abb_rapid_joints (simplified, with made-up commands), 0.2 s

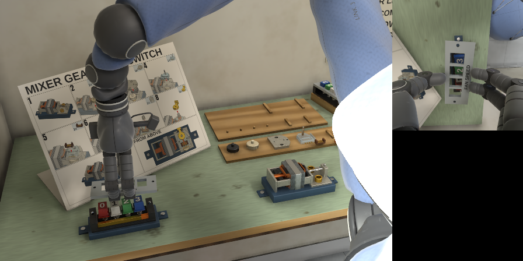R joints -20 137 31 125 -63 35 41, 589 -343 96, 1 0 -100, -42 91 0, 43, tips 0 -33 160, 15 33 160, -15 33 160. Torso joints 361. Base. Camera 184 333 662, 29 -82 -50, -95 -31 -5
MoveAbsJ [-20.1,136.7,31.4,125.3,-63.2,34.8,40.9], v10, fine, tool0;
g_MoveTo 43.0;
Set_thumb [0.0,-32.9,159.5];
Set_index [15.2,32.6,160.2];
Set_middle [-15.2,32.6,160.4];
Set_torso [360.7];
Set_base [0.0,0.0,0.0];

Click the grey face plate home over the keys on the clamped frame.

MoveAbsJ [-23.2,137.0,32.9,125.1,-62.4,34.2,37.2], v150, fine, tool0;
g_MoveTo 28.5;
Set_thumb [0.0,-19.0,153.5];
Set_index [15.2,21.5,156.2];
Set_middle [-15.2,21.6,156.4];
Set_torso [361.6];
